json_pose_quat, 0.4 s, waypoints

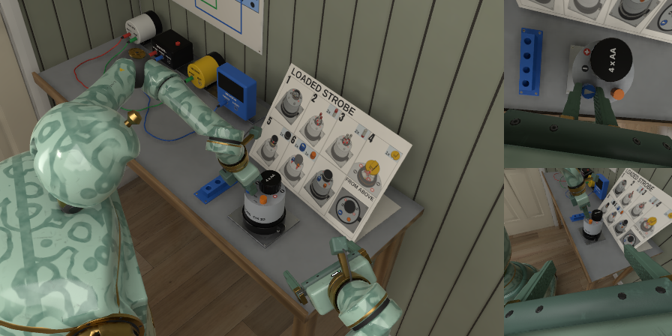R 459 -114 326, 4 85 -53, 96 12 26, 110. L 465 258 136, 32 9 -94, 30 -95 1, 21. Base. Camera 127 -622 1186, 25 64 -72, 94 -35 1
{"right": {"position": [0.459, -0.114, 0.326], "rotation": [0.276, -0.531, -0.694, -0.401], "gripper": 0.110}, "left": {"position": [0.465, 0.258, 0.136], "rotation": [0.022, -0.974, -0.151, -0.165], "gripper": 0.021}, "base": [0.000, 0.000, 0.000]}

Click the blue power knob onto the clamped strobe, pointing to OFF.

{"left": {"position": [0.465, 0.258, 0.124], "rotation": [0.022, -0.975, -0.150, -0.162], "gripper": 0.010}}
